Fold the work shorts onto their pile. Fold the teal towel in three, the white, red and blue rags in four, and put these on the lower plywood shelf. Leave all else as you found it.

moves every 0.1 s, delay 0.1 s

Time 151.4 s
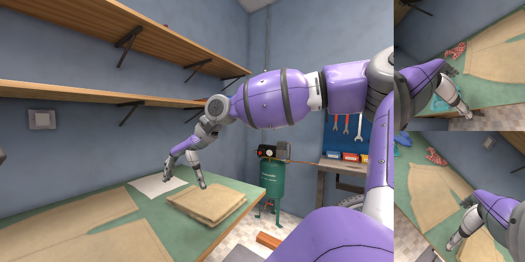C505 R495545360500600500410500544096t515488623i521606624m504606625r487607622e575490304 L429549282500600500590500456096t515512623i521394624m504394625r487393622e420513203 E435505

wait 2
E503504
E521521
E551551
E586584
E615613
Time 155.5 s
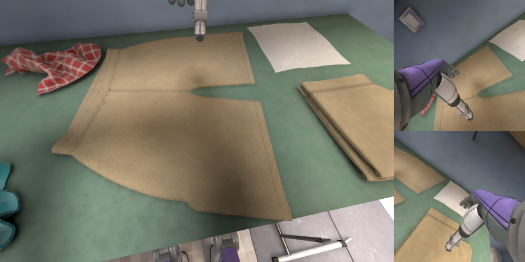C559 R603528316500600500483500599096t515488623i521606624m504606625r487607622e605473219 L501531324500600500517500401096t515512623i521394624m504394625r487393622e432496285 E490559

hold
hold
R499500501501500501500
R497499503503499504500
R494498506505498508500e508508499
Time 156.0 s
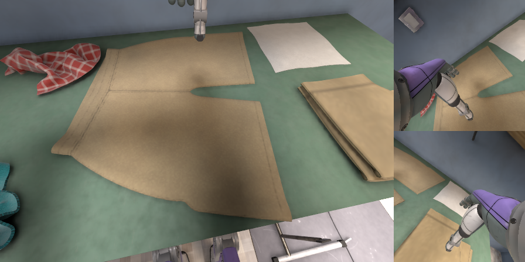C559 R602527316498600502482498598096t515488623i521606624m504606625r487607622e606474218 L501531324500600500517500401096t515512623i521394624m504394625r487393622e432496285 E490559

R492496509507497511500e510511499
R490494512510497514500e514516499
R488491515513497517500e517521499
R488487517515497519500e519525500
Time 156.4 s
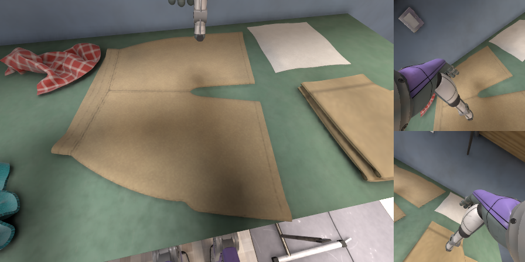C559 R598525321481597513480483597096t515488623i521606624m504606625r487607622e610478218 L501531324500600500517500401096t515512623i521394624m504394625r487393622e432496285 E490559

R489483520517498522500e521529502
R490480523519499524500e522533505
R493478525519501525500e521536508
R495475527519502527500e521539512
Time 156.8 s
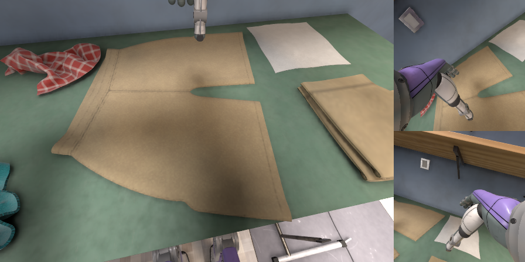C559 R592515332448576539491450586096t515488623i521606624m504606625r487607622e620494220 L501531324500600500517500401096t515512623i521394624m504394625r487393622e432496285 E490559

R499475529517504528500e519539517
R501477530515506528500e517541522
R500481533512506528500e514541527
R498486536507506526500e510538533
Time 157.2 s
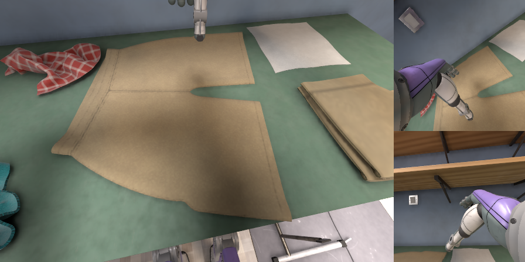C559 R591504346427539557521434572096t515488623i521606624m504606625r487607622e628511229 L501531324500600500517500401096t515512623i521394624m504394625r487393622e432496285 E490559

R495496544502509523500e506537540
R487510552495511515500
R472525554487510506500
R454532549481504498500
